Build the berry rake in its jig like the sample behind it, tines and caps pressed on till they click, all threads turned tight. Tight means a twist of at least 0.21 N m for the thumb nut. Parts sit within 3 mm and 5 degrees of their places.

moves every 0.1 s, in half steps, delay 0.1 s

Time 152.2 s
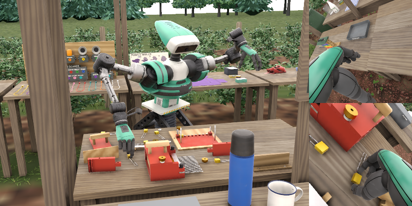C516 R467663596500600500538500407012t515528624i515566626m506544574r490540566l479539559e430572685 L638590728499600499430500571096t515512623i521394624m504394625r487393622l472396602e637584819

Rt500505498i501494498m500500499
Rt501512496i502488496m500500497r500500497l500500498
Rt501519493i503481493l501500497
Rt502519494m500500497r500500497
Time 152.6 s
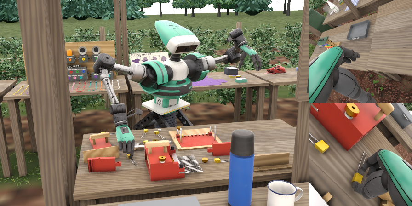C516 R466664596500600500538500407008t515531624i515562625m506544572r490540564l479539558e430572685 L638590728499600499430500571096t515512623i521394624m504394625r487393622l472396602e637584819

Rm500500497r500500497l501501498
Rm500500497r500500497l501500498
Rm500500497l500500498
Rm500500497r500500497l500500498
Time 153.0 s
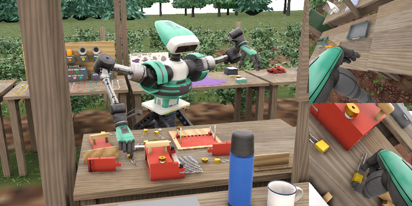C516 R466664596500600500538500407008t515531624i515562625m507544568r490540561l479540555e430572685 L638590728499600499430500571096t515512623i521394624m504394625r487393622l472396602e637584819

hold
Rm500500497r500501497l500501498
hold
R500486500m500500497l500501498
R500458500
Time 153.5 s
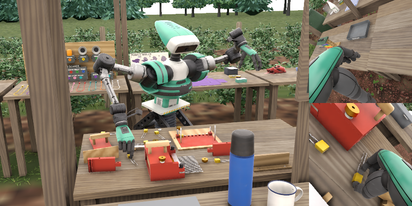C516 R466664596500600501538501407008t515531624i515562625m507544564r490541557l479541552e430572685 L638590728499600499430500571096t515512623i521394624m504394625r487393622l472396602e637584819

R500422500m500501498r499501499l500501499
R498390500
R509380507500490500500
R525386519500472500500r500502499
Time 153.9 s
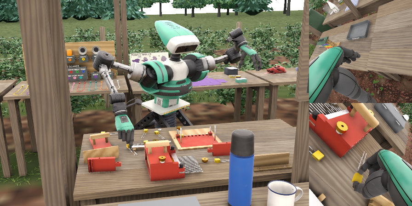C516 R467645597500600500539500408008t515531624i515562625m507545562r490541556l478542551e428569692 L638590728499600499430500571096t515512623i521394624m504394625r487393622l472396602e637584819

R543416533500450500500
R552450542500434500500
R560482547500424500500
R565498550500422500500
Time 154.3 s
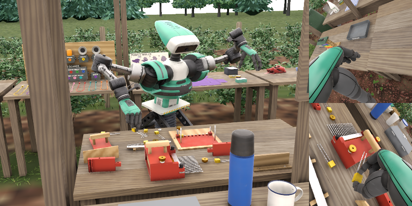C516 R476633604499600499572500431008t515531624i515562625m507545562r490543556l478542551e424576695 L638590728499600499430500571096t515512623i521394624m504394625r487393622l472396602e637584819

R567508550502422500500
R565512550502422500500
R565514550500420500500
R565516550500422500500
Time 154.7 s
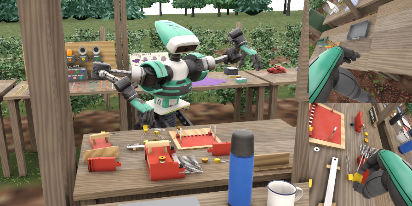C516 R489635614499600499598501478008t515531624i515562625m507545562r490543556l478542551e425584689 L638590728499600499430500571096t515512623i521394624m504394625r487393622l472396602e637584819

R565518550502422500500
R563516550502422500500
R563516550500422500500
R565514550500424500500
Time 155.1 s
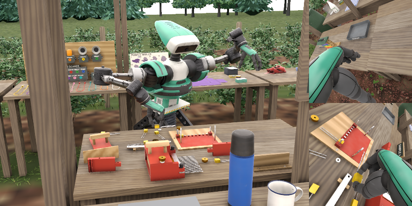C516 R502638624499600499595501531008t515531624i515562625m507545562r490543556l478542551e429589678 L638590728499600499430500571096t515512623i521394624m504394625r487393622l472396602e637584819

R565516550500424500500
R563516550502424500500
R563516550502424502500
R563516548500424502500
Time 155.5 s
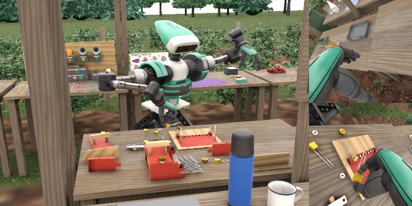C516 R515641634500600499566501575008t515531624i515562625m507545562r490543556l478542551e438595666 L638590728499600499430500571096t515512623i521394624m504394625r487393622l472396602e637584819

R565518550500424500500
R565522550500424500500
R565530550500424500500
R563544548500424502500
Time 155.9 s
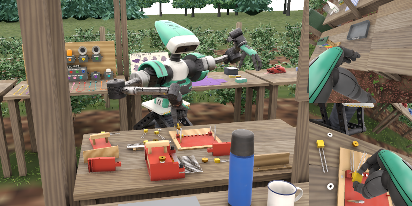C516 R528646644500600499519501598008t515531624i515562625m507545562r490543556l478542551e453602654 L638590728499600499430500571096t515512623i521394624m504394625r487393622l472396602e637584819

R552554542500438502500
R534560528500460500500
R516548514500480500500
R502526504
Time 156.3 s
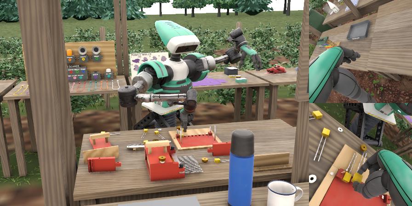C516 R536657650499600499487501599008t515531624i515562625m507545562r490543556l478542551e465609649 L638590728499600499430500571096t515512623i521394624m504394625r487393622l472396602e637584819

R500506500
hold
hold
hold
R502502500502502500500
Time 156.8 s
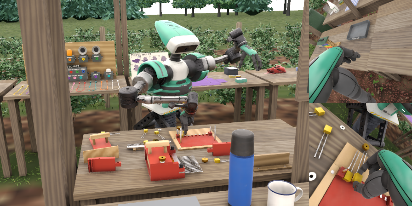C516 R536658650499600499486501599008t515531624i515562625m507545562r490543556l478542551e465610649 L638590728499600499430500571096t515512623i521394624m504394625r487393622l472396602e637584819

R504504501504504499500
R502508502
R500510500
R498510500
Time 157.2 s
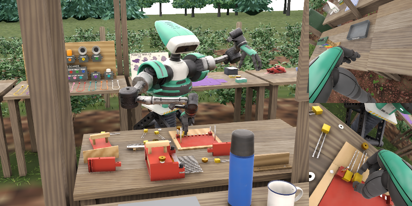C516 R536659650500600501488499599008t515531624i515562625m507545562r490543556l478542551e465610649 L638590728499600499430500571096t515512623i521394624m504394625r487393622l472396602e637584819

R498508500
R498508500
R498508500
hold
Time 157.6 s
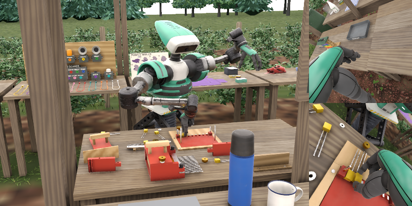C516 R536661650499600501488499599008t515531624i515562625m507545562r490543556l478542551e465611649 L638590728499600499430500571096t515512623i521394624m504394625r487393622l472396602e637584819

hold
hold
R500506500
R500514500
R500518500
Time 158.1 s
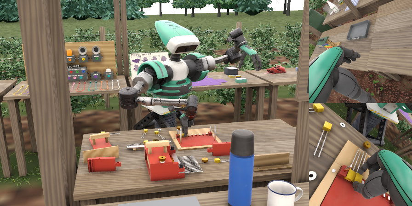C516 R536662650500600501488499599008t515531624i515562625m507545562r490543556l478542551e465611649 L638590728499600499430500571096t515512623i521394624m504394625r487393622l472396602e637584819

R500518500
R500520500
R502522498
hold
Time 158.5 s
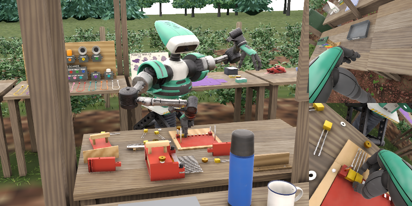C516 R536662651500600501488499599008t515530624i516561624m507545562r490543556l478542551e465611649 L638590729499600499430500571096t515512623i521394624m504394625r487393622l472396602e637584819

R500522498
R500520498
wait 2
R500510500t500510498i501492498
R500500500500500500500t500499500i500499500
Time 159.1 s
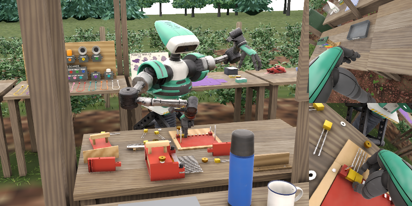C516 R536663651500600501487499599009t515530624i516561624m507545562r490543556l478542551e465611649 L638590729499600499430500571096t515512623i521394624m504394625r487393622l472396602e637584819

R500494500i500501500
R502488500t500499500i500502500
R503466492498506500500t500498500i500502500e498486498
R509448479498514500500t500497500i500502500e503480496
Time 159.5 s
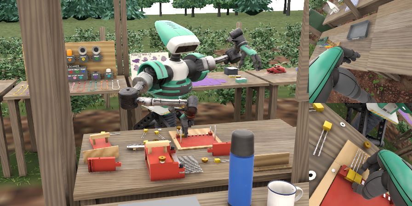C516 R536660650500600501488499599012t515528624i515564624m507545562r490543556l478542551e465610649 L638590728499600499430500571096t515512623i521394624m504394625r487393622l472396602e637584819

R523442443500538500500t500492500i500508500m500499504r500499504l501498502
R539452408500560500500i500508500m500498507l501497503
R548468385500574500500i500507501m500498508r500498507l500498505
R551478379500578500500i500504501m500499507
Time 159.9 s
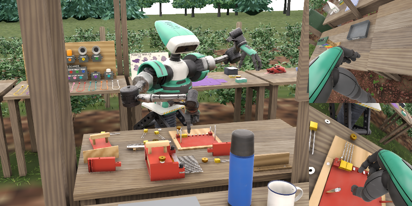C516 R543650634500600501523499597022t515521624i515572625m507543569r490542560l479539554e469608648 L638590728499600499430500571096t515512623i521394624m504394625r487393622l472396602e637584819

R553484376500578500500t500499500m499500505r500501503l500500503
R553484376498580500500r500500502e547492488
R553486378498580500500r500500502l501500502e551488487
R551486377498580500500r500499503
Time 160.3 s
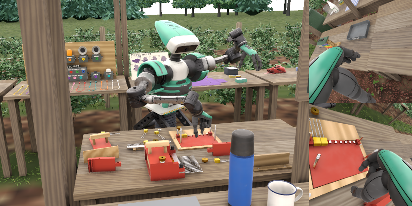C516 R554647607500600502575499566024t515520624i515574625m506543573r490541565l479539558e479607645 L638590728499600499430500571096t515512623i521394624m504394625r487393622l472396602e637584819

R551494377498580500500r500499501l500500502
R551506379496578501500m500501501r500499501
R547536391496570501500l500500501
R539564410496558501500
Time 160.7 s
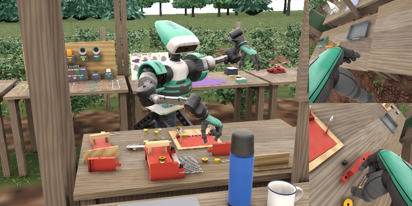C516 R563648587500600501596500527024t515520624i515574626m506544574r490540566l478539559e493606644 L638590728499600499430500571096t515512623i521394624m504394625r487393622l472396602e637584819

R523578447496536501500
R511572476
R501546494
hold
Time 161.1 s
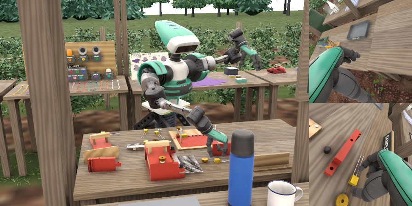C516 R566662580500600500599500511024t515520624i516574626m506544574r490540566l478539559e501610645 L638590728499600499430500571096t515512623i521394624m504394625r487393622l472396602e637584819

hold
hold
R500508500t500505500i500494500
R498514498t500511500i500489500
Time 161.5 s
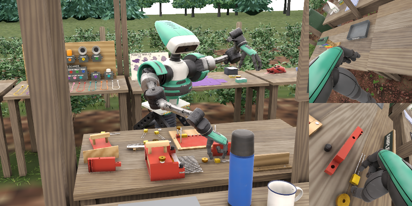C516 R566663579500600500599500511021t515522624i516572626m506544574r490540566l478539559e500610645 L638590728499600499430500571096t515512623i521394624m504394625r487393622l472396602e637584819

R498516500t500511500i500488500
R500512500t500510500i500494500
Rt500503500i500494500
R500504500t500502499i500494498
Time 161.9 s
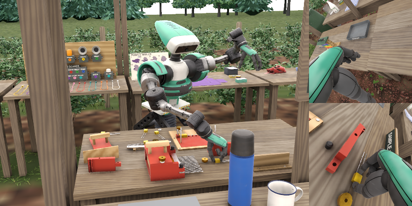C516 R565664579500600499599500511009t515530625i515564626m506544574r490540566l478539559e501611645 L638590728499600499430500571096t515512623i521394624m504394625r487393622l472396602e637584819

Rt501509497i502487496m500500497r500501498l500500498
Rt502517494i503481492r500500497l501500497
Rt502519493i503482493m500500497
Rt502520493i503482493m500500497r500500497l501501497
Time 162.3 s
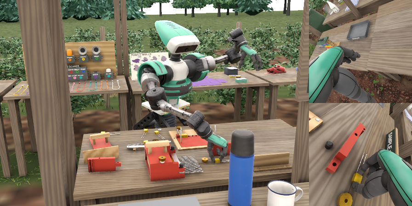C516 R565665579500600500599500511008t515530624i516561625m506544572r490540563l479539557e501611645 L638590728499600499430500571096t515512623i521394624m504394625r487393622l472396602e637584819

Rt502520494m500500497r500500497
Rm500500497l501501498
Rm500500497r500500497l500500498
hold
Rm500500497r500501497l500500498
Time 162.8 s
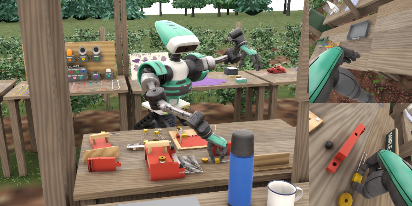C516 R565665579500600499599500511008t515530624i516561625m506544567r490540559l479540554e501611645 L638590728499600499430500571096t515512623i521394624m504394625r487393622l472396602e637584819

R500484500
R500454500m500500497r500501498l500501498
R498420512500492500500e475466493
R488398534500480500500m500501497r499501499
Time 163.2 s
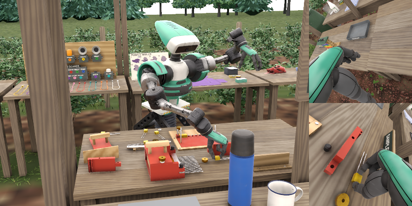C516 R565657580500600499599500513008t515530624i516561625m506544564r491541557l479541551e499608644 L638590728499600500430500571096t515512623i521394624m504394625r487393622l472396602e637584819

R476406566500460500500
R464438597500438500500
R457476620502422500500r500501499l500501500
R454500629502416502500
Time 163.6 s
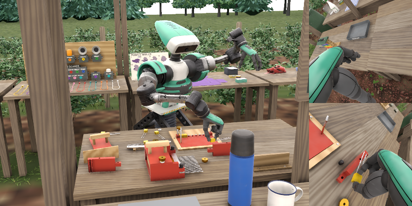C516 R560644597500600499588501548009t515530624i516561625m506545562r490542557l478541551e486606644 L638590728499600499430500571096t515512623i521394624m504394625r487393622l472396602e637584819

R454510629502416502500e444508507
R456514631502416502500e451504508
R456514631504416501500
R454514631504416501500
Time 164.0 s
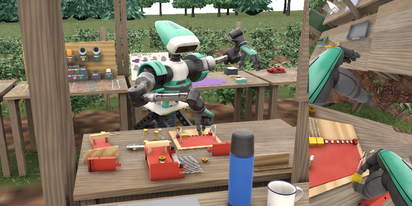C516 R551646623500600499548502588009t515530624i516561625m506545562r490542556l478542551e475607645 L638590728499600499430500571096t515512623i521394624m504394625r487393622l472396602e637584819

R454520629504418501500
R456530627502418502500
R465542605502432502500
R477554570504454499500
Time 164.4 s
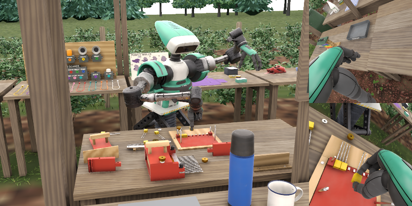C516 R543651647499600499496501600009t515530624i516561625m506545562r490542556l478542551e470609647 L638590728499600499430500571096t515512623i521394624m504394625r487393622l472396602e637584819

R488548536504476499500
R496528513
hold
R500500500
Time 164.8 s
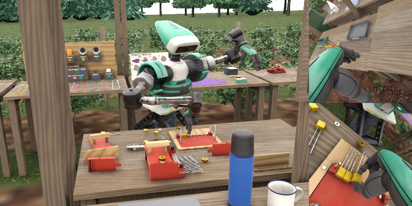C516 R541658651500600500486500599009t515530624i516561625m506545562r490542556l478542551e470611648 L638590728499600499430500571096t515512623i521394624m504394625r487393622l472396602e637584819

hold
hold
R502502500
R502504500500500498500
R502508500e496494501
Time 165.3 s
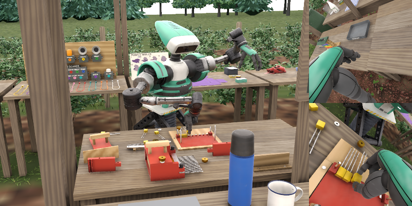C516 R541658651500600500486500599009t515530624i516561625m506545562r490542556l478542551e470612648 L638590728499600499430500571096t515512623i521394624m504394625r487393622l472396602e637584819

R500508500500502498500
R498510500
R498510502
R498508500
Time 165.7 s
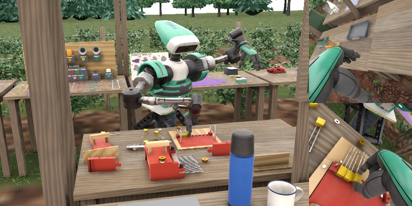C516 R541660651501600500487500599009t515530624i516561625m506545562r490542556l478542551e469611648 L638590728499600499430500571096t515512623i521394624m504394625r487393622l472396602e637584819

R500506500
R500504500
hold
hold
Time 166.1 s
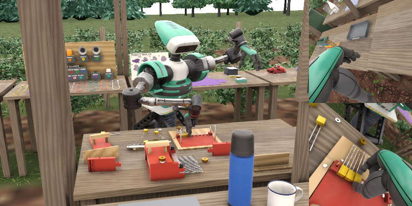C516 R541661651501600500487500599009t515530624i516561625m506545562r490542556l478542551e469611648 L638590728499600499430500571096t515512623i521394624m504394625r487393622l472396602e637584819

R500506500
R500514500
R500518500
R500518500
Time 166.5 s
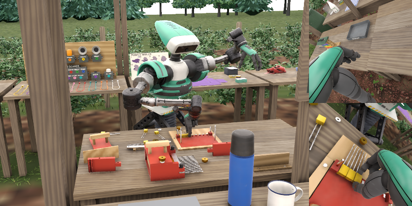C516 R541662651501600500487500599009t515530624i516561625m506545562r490542556l478542551e469611648 L638590728499600499430500571096t515512623i521394624m504394625r487393622l472396602e637584819

R500520500
R500522500
hold
R500522498
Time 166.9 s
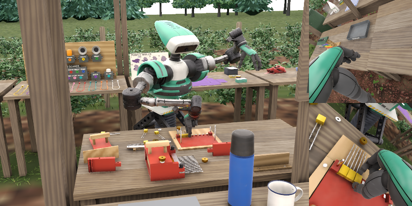C516 R541663652501600500487500599009t515529624i516560624m506545562r490542556l478542551e469612648 L638590729499600499430500571096t515512623i521394624m504394625r487393622l472396602e637584819

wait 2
R500510500500500500500t501510497i502491497
R500500500t500501500i500500501
R500494500t500499500i500501500
R500486502t500498500i500502500
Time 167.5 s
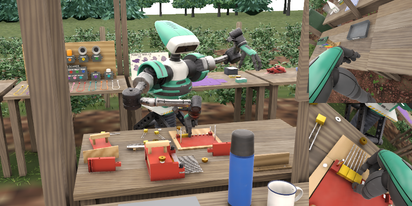C516 R541662651501600501487499599011t516528624i516561625m506545562r490542556l478542551e469612648 L638590728499600499430500571096t515512623i521394624m504394625r487393622l472396602e637584819

R498464502t500498500i500501499
R496438499498502500500t500498500i500502500
R488410487496510499500t500493500i499509501m500499504r500500503l501498502
R474398473496524499500i499510501m500500505r500499504l500499503
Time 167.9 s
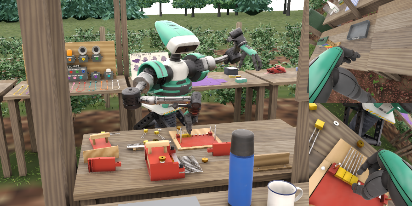C516 R541654651501600500488500599014t515526624i516564625m506545562r490542556l478542551e468609648 L638590728499600499430500571096t515512623i521394624m504394625r487393622l472396602e637584819

R449414450492546497500m500499508r500497504l501498506
R429444431487564496500i500504500m500499508r500499505l500500504
R417472418483574492500i500502500l500500502
R415488416482576488500r500500504l500500502
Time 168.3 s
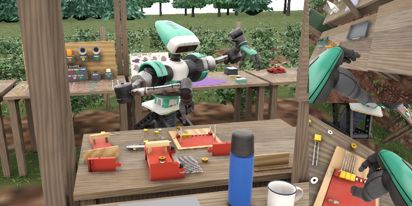C516 R530639640503600492521507597024t515520624i515573625m506544572r490540562l478540557e452601655 L638590728499600499430500571096t515512623i521394624m504394625r487393622l472396602e637584819

R415498418484576486500m500500502r500500502
R417502418484576484500r500500502e421460575
R419506418486574482500r500500502l500500501
R419510418485574478500
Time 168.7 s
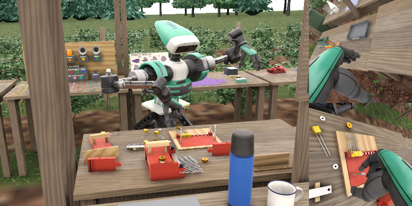C516 R514638623505598479568512572025t515519624i515574625m506543574r490541565l478540558e435593670 L638590728499600499430500571096t515512623i521394624m504394625r487393622l472396602e637584819

R417522416485574476500
R419538420485570476500l501499501
R438570437487554479500
R460596459492536485500
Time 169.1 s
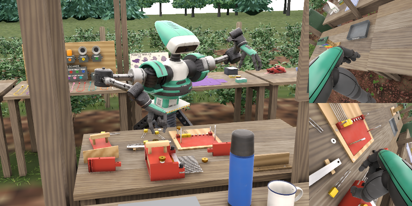C516 R497644607507594467595504530025t515519624i515574625m506543574r490540566l479539559e427589682 L638590728499600499430500571096t515512623i521394624m504394625r487393622l472396602e637584819

R483600480
R495580493498506498500
R502546500
hold
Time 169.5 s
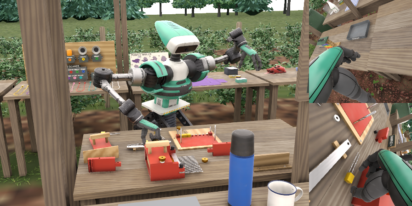C516 R494661602507593463598500518025t515519624i515574625m506543574r490540566l479539560e428590681 L638590728499600499430500571096t515512623i521394624m504394625r487393622l472396602e637584819

hold
hold
R500500502
R500504502t500506500i500494500
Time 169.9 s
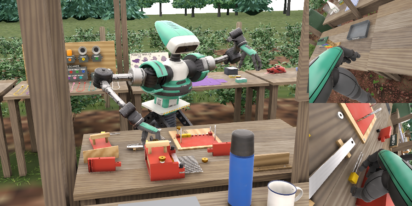C516 R494662603507593463598500518025t515519624i515574625m506543574r490540566l479539560e428590681 L638590728499600499430500571096t515512623i521394624m504394625r487393622l472396602e637584819

R500508502t500511500i500489500
R500512502t499512500i500488500
R500514500i500494500
R500510500t500505499i501494499m500500499r500500499
